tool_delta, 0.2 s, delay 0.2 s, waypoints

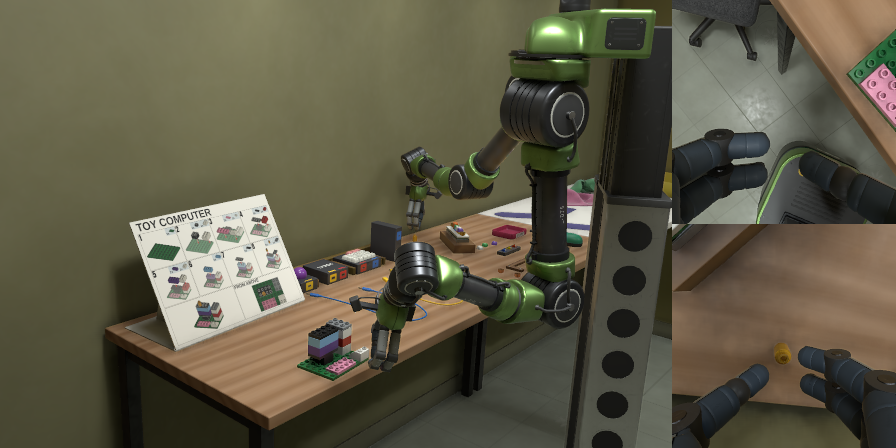R 289 616 2327, -5 99 -11, -42 -12 -90, 22, tips 0 -20 146, 12 19 147, -12 19 147. L 89 603 1234, -24 97 -1, -9 -1 100, 19, tips 0 19 129, 12 -18 130, -12 -18 130. Base. Camera 672, 1 26 97, 100 -2 0

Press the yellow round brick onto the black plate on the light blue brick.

R500498520501499500500t500500499i500500500m500500500 L500500501500500500499t500499499i500500499m500500500 B500500500
